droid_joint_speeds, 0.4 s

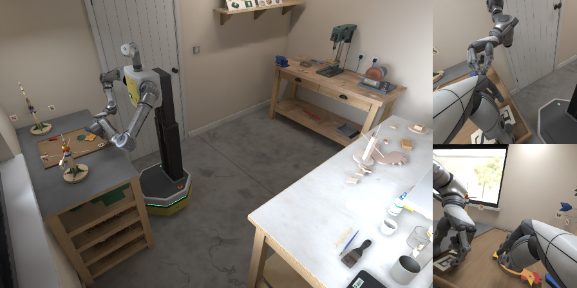R joints 13 72 -78 128 -64 -47 142, 402 -187 936, 40 50 -77, 89 -1 46, 0, tips 18 45 134, 26 55 136, 7 53 135, -11 45 65. L joints 47 34 -71 119 75 -59 -8, 384 -43 892, -28 3 -96, 10 99 0, 32, tips 14 -17 123, 16 -84 125, 7 -47 80, -11 -43 71. Torso joints 822. Base. Camera 750 1804 2081, -50 -63 -59, -78 62 0

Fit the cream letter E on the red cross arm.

[0.00, 0.00, 0.00, 0.00, 0.00, 0.00, 0.00, 1.00, 0.000, 0.000, 0.000, 0.000, 0.000, 0.000, 0.000, 0.000, 0.000, 0.000, 0.000, 0.000, -0.04, -0.02, -0.03, -0.07, -0.03, 0.03, -0.06, 0.69, 0.000, 0.000, 0.000, 0.000, 0.000, 0.000, 0.000, 0.000, 0.000, 0.000, 0.000, 0.000, 0.000, 0.000, 0.000, 0.000]
